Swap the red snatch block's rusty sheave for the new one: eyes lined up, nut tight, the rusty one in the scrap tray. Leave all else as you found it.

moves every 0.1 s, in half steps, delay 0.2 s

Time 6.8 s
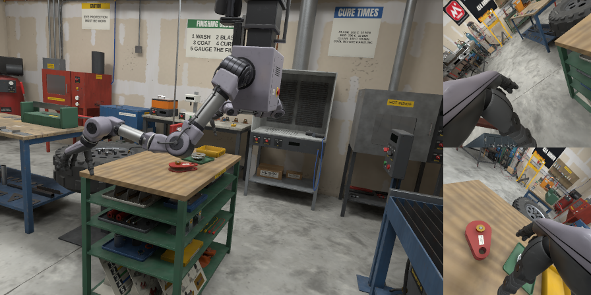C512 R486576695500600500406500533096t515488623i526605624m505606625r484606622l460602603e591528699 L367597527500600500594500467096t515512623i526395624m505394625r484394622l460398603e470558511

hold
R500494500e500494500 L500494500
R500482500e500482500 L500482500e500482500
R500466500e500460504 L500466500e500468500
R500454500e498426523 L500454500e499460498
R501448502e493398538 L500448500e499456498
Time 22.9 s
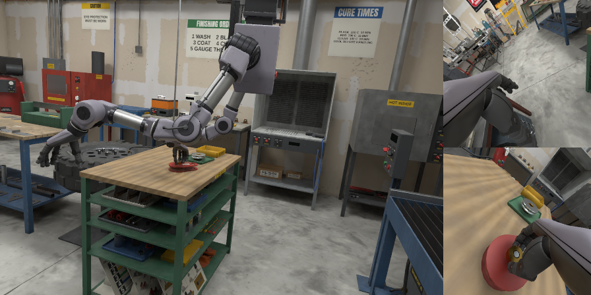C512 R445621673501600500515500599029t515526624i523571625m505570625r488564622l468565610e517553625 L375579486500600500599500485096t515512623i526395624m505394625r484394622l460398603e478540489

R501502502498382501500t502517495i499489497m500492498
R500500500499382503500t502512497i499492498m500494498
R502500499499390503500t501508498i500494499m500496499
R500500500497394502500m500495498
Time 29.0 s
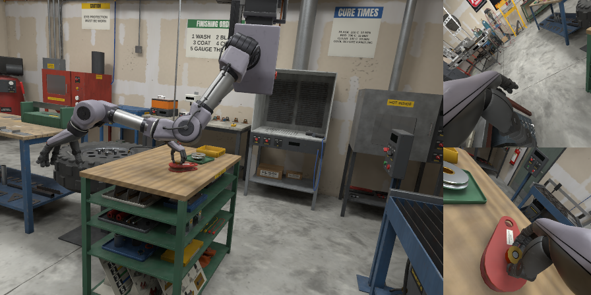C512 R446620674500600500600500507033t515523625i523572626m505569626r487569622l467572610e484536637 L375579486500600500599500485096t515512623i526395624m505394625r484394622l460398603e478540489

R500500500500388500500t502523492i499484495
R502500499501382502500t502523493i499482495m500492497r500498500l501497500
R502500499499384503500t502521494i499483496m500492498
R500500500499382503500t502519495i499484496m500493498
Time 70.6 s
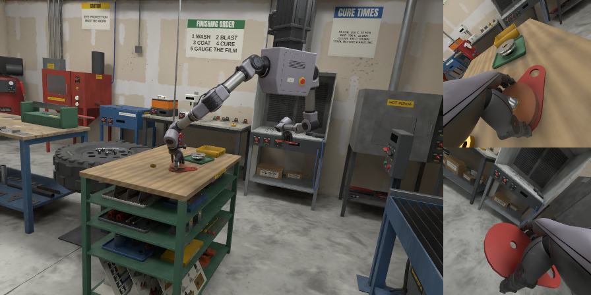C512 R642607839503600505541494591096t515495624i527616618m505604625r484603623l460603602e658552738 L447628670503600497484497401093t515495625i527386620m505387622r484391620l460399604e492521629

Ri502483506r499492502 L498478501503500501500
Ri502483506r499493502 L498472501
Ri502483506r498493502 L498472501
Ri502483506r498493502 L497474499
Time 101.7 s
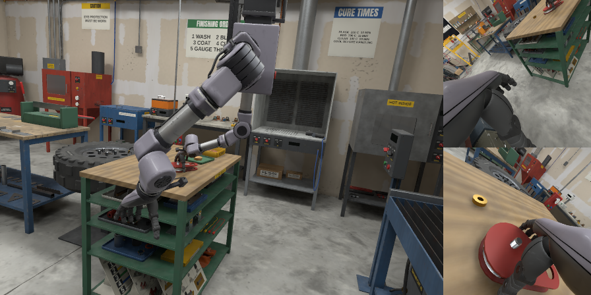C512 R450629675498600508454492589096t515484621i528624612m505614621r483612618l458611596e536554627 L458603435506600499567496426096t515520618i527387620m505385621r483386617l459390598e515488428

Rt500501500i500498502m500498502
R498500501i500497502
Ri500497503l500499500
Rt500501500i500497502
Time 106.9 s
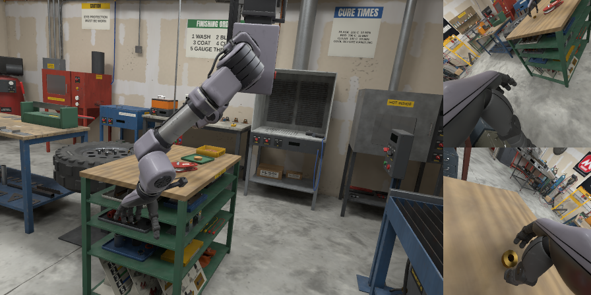C512 R407626676500600500402500479056t515511624i524582625m505582625r486583622l464583610e492539648 L458603435506600499567496426096t515520618i527387620m505385621r483386617l459390598e515488428

R500514500
hold
R500502500
hold
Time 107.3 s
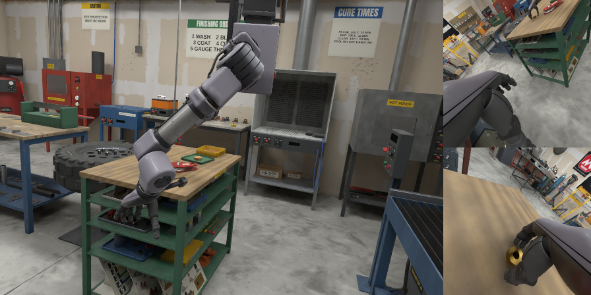C512 R407629676500600500402500479056t515511624i524582625m505582625r486583622l464583610e488536648 L458603435506600499567496426096t515520618i527387620m505385621r483386617l459390598e515488428

Rt500504500i500496500m500497500r500497500l501497500
Rt500507500i499493500m500493500r501493500l501494500
Rt500510500i499490500m500490500r501490500l502491500
Rt500511500i499490500m500489500r501489500l502490500
Rt501504500i500498500m500499500r501494500l501494500
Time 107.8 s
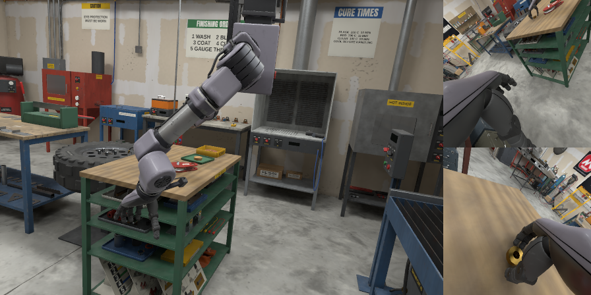C512 R407629676500600501402500479043t515517624i523575625m505575625r487577622l466577610e488536648 L458603435506600499567496426096t515520618i527387620m505385621r483386617l459390598e515488428

Rt502515497i499493499m500497499r500495500l501495500
Rt503527492i499487497m500494498
Rt503534487i499482495m500491497
Rt503530488i499481494m500490497
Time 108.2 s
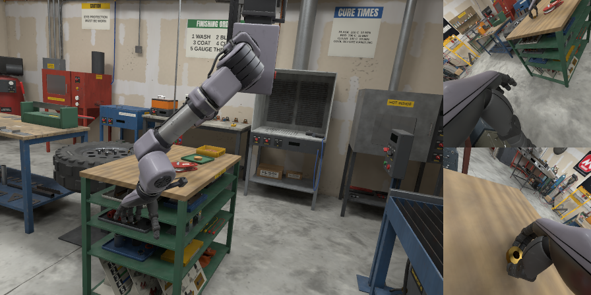C512 R407629676500600501402500479031t515526624i523571625m505572625r487569622l467569610e488536648 L458603435506600499567496426096t515520618i527387620m505385621r483386617l459390598e515488428

Rt504532487i498478493m500486496r500497500l501497500
Rt505531488r500496500
Rt505529489i498479494m500486496
Rt504526491i498481495m500488497
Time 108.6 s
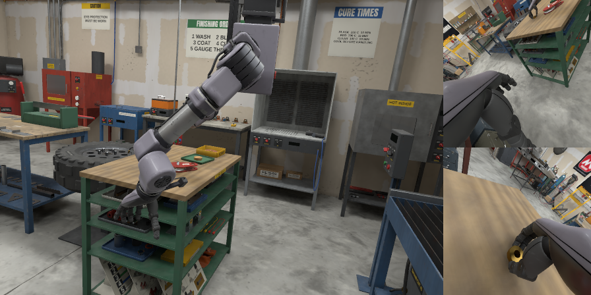C512 R407629676500600501402500479029t514528623i523571625m505572625r488566622l468567610e488536648 L458603435506600499567496426096t515520618i527387620m505385621r483386617l459390598e515488428

R500496500t504521493i499485496m500490497
R500486500t503518495i499487497m500491497
R500470500500498500500t503515496i499489497m500492497
R500450500t502513497i499489498m500492498
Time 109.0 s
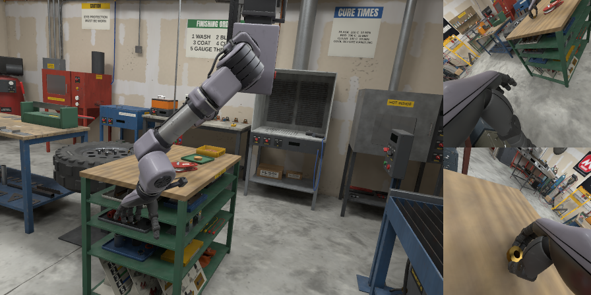C512 R407628676500600501402500479030t515527624i523571625m505572625r488564622l468566610e490537648 L458603435506600499567496426096t515520618i527387620m505385621r483386617l459390598e515488428

R506438501500494500500m500493499
R514438500500482500500t502516495i499489497m500493498
R524452501500464500500t502518495i499489497
R537470498497446499500t502516496m500494498
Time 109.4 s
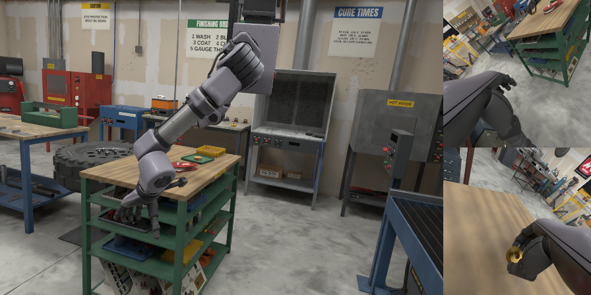C512 R409616676500600501404500472030t515525624i523570625m505571626r488564622l468566610e500542650 L458603435506600499567496426096t515520618i527387620m505385621r483386617l459390598e515488428

R548486498497430499500t503518495
R554496499499422498500t503520494i499488497m500493498
R556502498500418500500
R554504496497416499500t502521494
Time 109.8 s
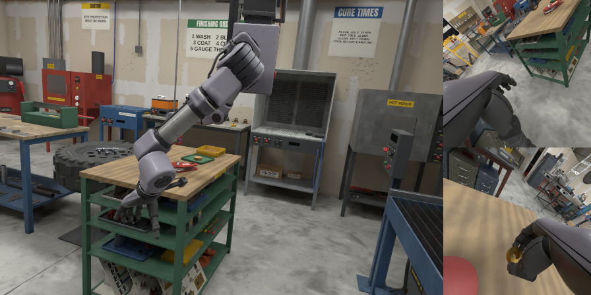C512 R419612675500600501428501431030t515525624i523570625m505570625r488564622l468566610e501540657 L458603435506600499567496426096t515520618i527387620m505385621r483386617l459390598e515488428

R556502498497416499500
R556500498497418499500
R559504496499416498500
R556504495499416498500t503519495
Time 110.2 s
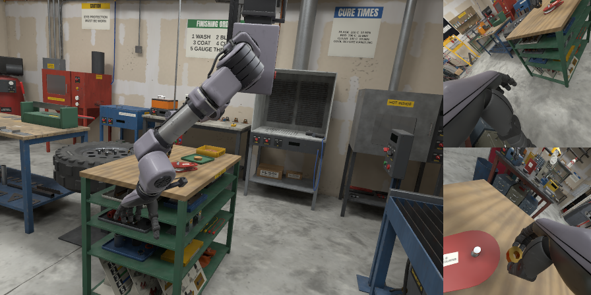C512 R431613675499600500482500402030t515525624i523570625m505571625r488564622l468566610e495535659 L458603435506600499567496426096t515520618i527387620m505385621r483386617l459390598e515488428

R552502496499422498500
R549502495499428498500
R539502494501444497500
R526502496501462497500
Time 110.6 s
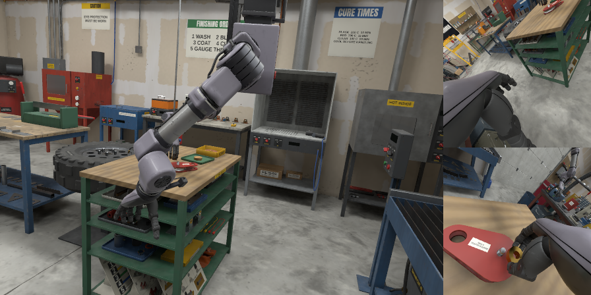C512 R442614674499600500539500408030t515525624i523570625m505571625r488564622l468566610e491535656 L458603435506600499567496426096t515520618i527387620m505385621r483386617l459390598e515488428

R513500499499480498500t502518495i499489497
R506500501500492500500
hold
hold
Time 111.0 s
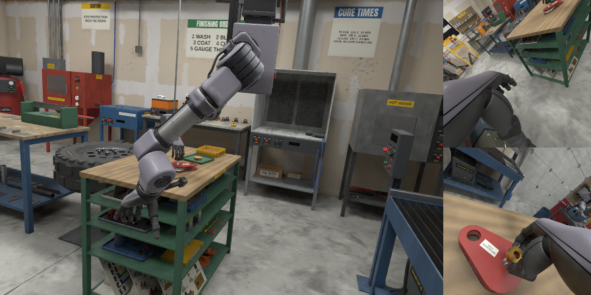C512 R446614674500600500555500416030t515525624i523570625m505571625r488564622l468566610e492536653 L458603435506600499567496426096t515520618i527387620m505385621r483386617l459390598e515488428

R499500498499500498500
hold
hold
hold
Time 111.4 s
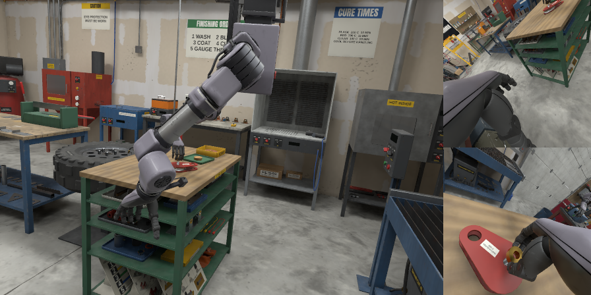C512 R446614674500600500555500417030t515525624i523570625m505571625r488564622l468566610e491536653 L458603435506600499567496426096t515520618i527387620m505385621r483386617l459390598e515488428

R498502501
R498506501
R498512501
R498518501
R498520501501498502500
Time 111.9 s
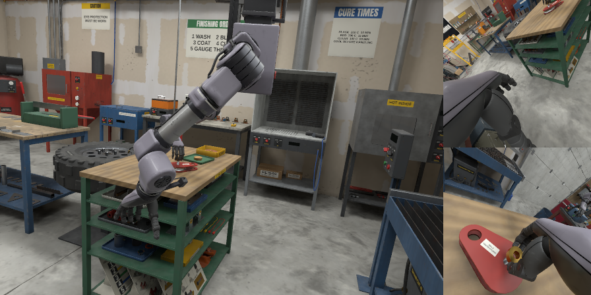C512 R446615674500600500555500417030t515525624i523570625m505571625r488564622l468566610e489535653 L458603435506600499567496426096t515520618i527387620m505385621r483386617l459390598e515488428

R498518501501496502500
R502514499500496500500
R500506500
R499504498t501519494i499488497
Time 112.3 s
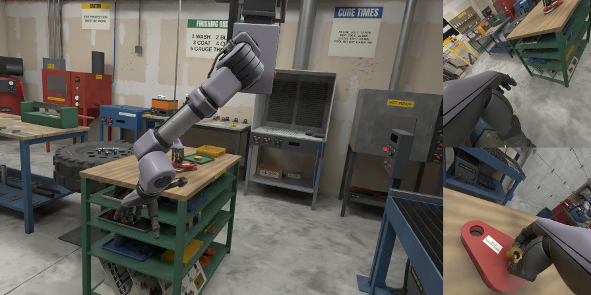C512 R446619674500600500557500418030t515525624i523570625m505570625r488564622l468566610e485532653 L458603435506600499567496426096t515520618i527387620m505385621r483386617l459390598e515488428

hold
Rt501520494
Rt502522494i499487497m500492498
R499502498500504500500t502524493i499486496m500492497
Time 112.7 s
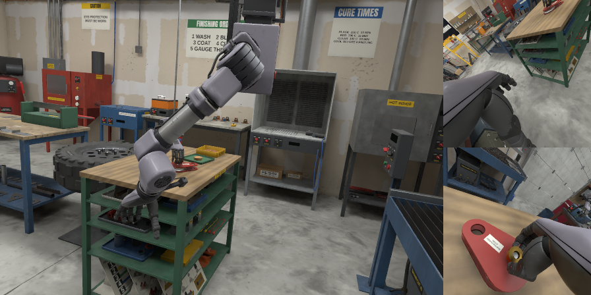C512 R446620674500600500557500418030t515525624i523570625m505570625r488564622l468566610e483531653 L458603435506600499567496426096t515520618i527387620m505385621r483386617l459390598e515488428

R500502500500528500500
R500502500501558502500t502522493
R500502500501588502500
R500504500501610502500
R500502500499616503500
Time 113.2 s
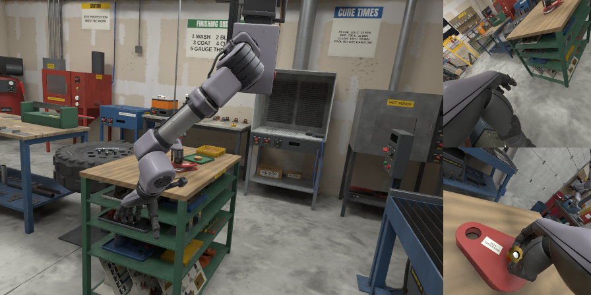C512 R446620674500600501530501405030t515526624i523570625m505571625r488564622l468566610e497538657 L458603435506600499567496426096t515520618i527387620m505385621r483386617l459390598e515488428

R500502500499618503500
R500502500499616503500t502524493i499484496m500491497
R499502498499618503500
R499502498499614503500
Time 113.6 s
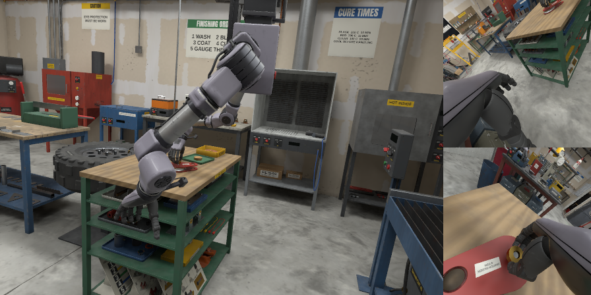C512 R446620674501600501448501414030t515526624i523570625m505571625r488564622l468566610e526544662 L459603435506600499567496426096t515520618i527387620m505385621r483386617l459390598e515488428

R500502500499612503500t502524493i499485497
R498502501502606503500
R498502501502604503500t503522493i499487496m500492498
R498502501501602502500t503521494i499488497
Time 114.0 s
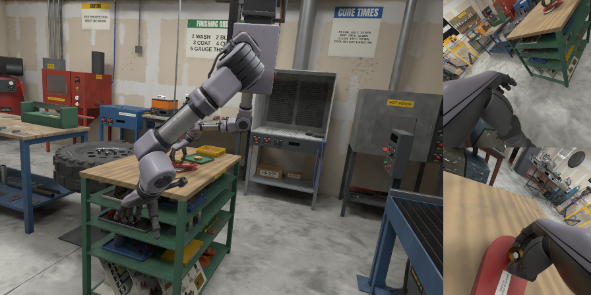C512 R446620674501600500402501481030t515525624i523570625m505570624r488564622l468566610e542549651 L458603435506600499567496426096t515520618i527387620m505385621r483386617l459390598e515488428

R498502501501604502500t502519495i499489497m500494499
R498502501503606501500
R500502500502608499500
R498502501502616499500t502518495
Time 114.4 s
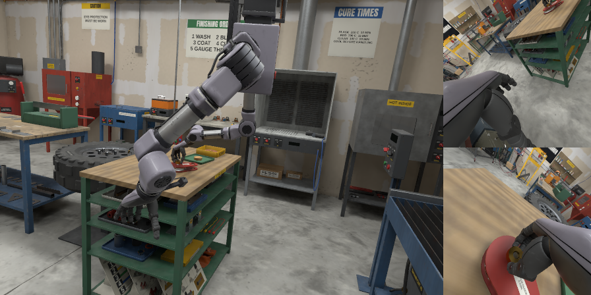C512 R446620674500600499416500554030t515525624i522569625m505570625r488564622l468566610e540554634 L458603435506600499567496426096t515520618i527387620m505385621r483386617l459390598e515488428

R499504503502620499500
R501502502502620499500i499490498
R501502502502620499500
R501502502502618499500t503520495
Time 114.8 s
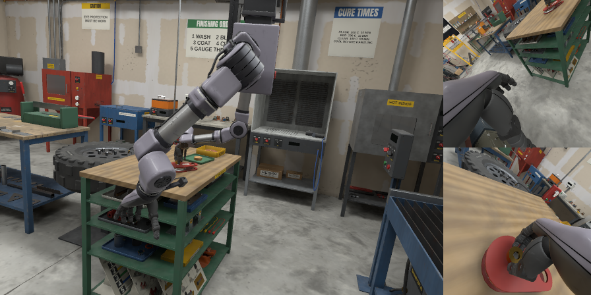C512 R445620674499600499485501599030t514524624i522569625m505570625r488564622l468566610e523554625 L458603435505600499567496426096t515520618i527387620m505385621r483386617l459390598e515488428

R500502500501618497500
R500502500499620498500
R501502502499620498500t504518495
R503502501499614498500
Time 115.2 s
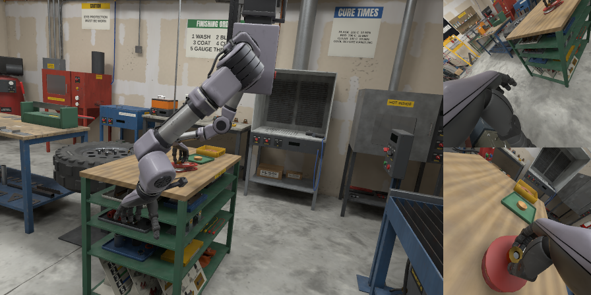C512 R445620674499600500566501575030t514525624i522570625m505571625r488564622l468566610e499547628 L458603435505600499567496426096t515520618i527387620m505385621r483386617l459390598e515488428

R503502501499596498500t504517496
R502502499499570498500t502511498i500493499m500495499
R502502499497540499500t500503500i500498500m500499500
Rt499500500i500501500m500501500
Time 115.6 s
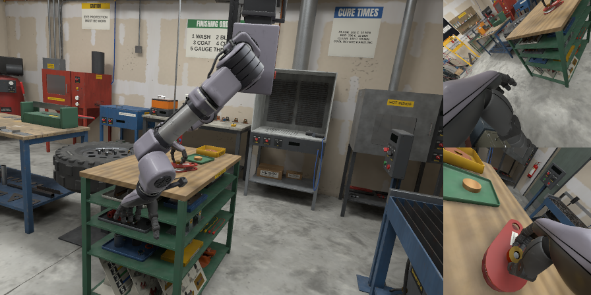C512 R445620674499600501600501509030t514525624i523570625m505571625r488564622l468566610e483536637 L458603435505600499567496426096t515520618i527387620m505385621r483386617l459390598e515488428

Rt500499500r500501500l500501500
Ri500501500m500501500r500502500l500502500
Rt500499500i500501500m500501500
Rt500497500i500503500m500504500r500504500l499504500
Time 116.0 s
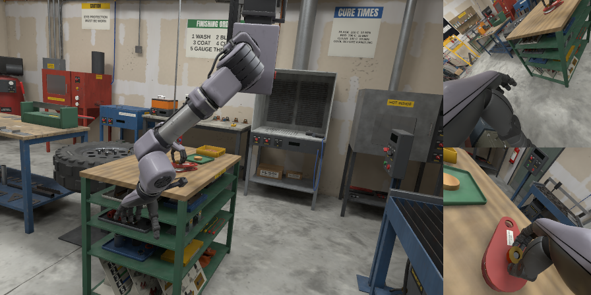C512 R445620674499600500600501498034t514523624i523572626m505572625r488565622l468566610e482535639 L458603435506600499567496426096t515520618i527387620m505385621r483386617l459390598e515488428

Rt501493500i501506500m500505500r499508500l498507500
Rt501494500i500504500m500503500r499510500l498509500
Rt501497500
R500500500502486499500
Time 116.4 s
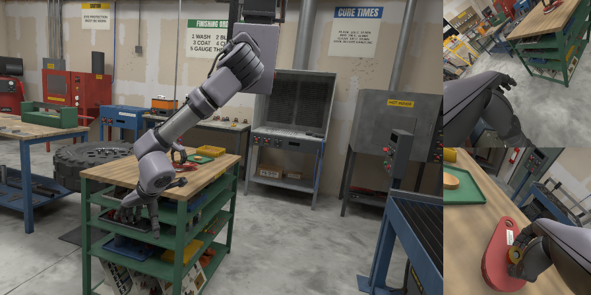C512 R445620674499600500600501498043t514519624i523576626m505576625r487571622l467572610e482535639 L458603435506600499567496426096t515520618i527387620m505385621r483386617l459390598e515488428

R500498500502458499500
R501498497500430500500
R502500496500404500500
R501502497500388500500
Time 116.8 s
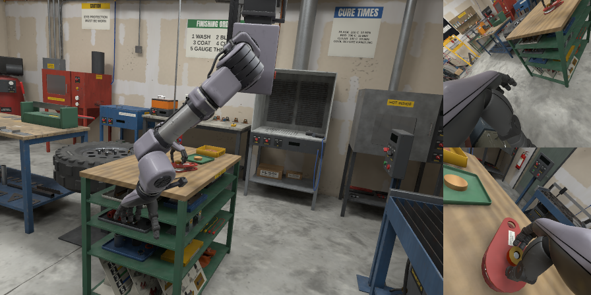C512 R445620674500600500598500518045t515517624i523577626m505577625r487577622l466577610e488540634 L458603435506600499567496426096t515520618i527387620m505385621r483386617l459390598e515488428

R502502499501384502500
R501500502501384502500
R503500501503380501500
R502500499503382501500
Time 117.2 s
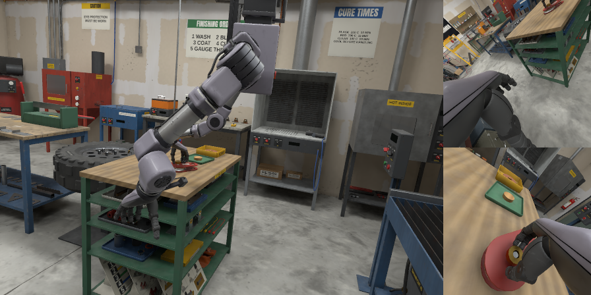C512 R445620674500600499554501584045t515517624i523577626m505577625r487577622l466577610e509551626 L458603435506600499567496426096t515520618i527387620m505385621r483386617l459390598e515488428

R502500499501382502500
R501500502499382503500
R501498502499382503500
R501498502499384503500
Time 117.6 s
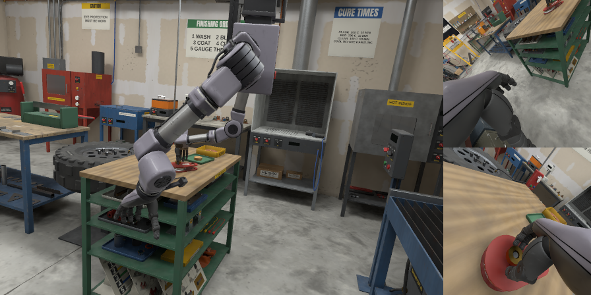C512 R446620674501600500470501595045t515517624i523577626m505577625r487577622l466577610e532554627 L458603435506600499567496426096t515520618i527387620m505385621r483386617l459390598e515488428

R499498503499390503500
R499498503499398503500
R498496501499400503500
R498498501498396501500
